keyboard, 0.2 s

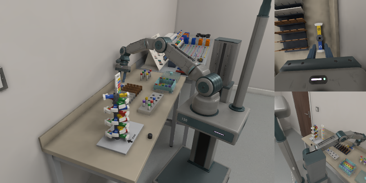R -112 637 1416, -14 94 -32, -92 0 40, 28. Base. Camera 1491, 1 46 89, 100 -2 0

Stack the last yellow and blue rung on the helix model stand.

> f11
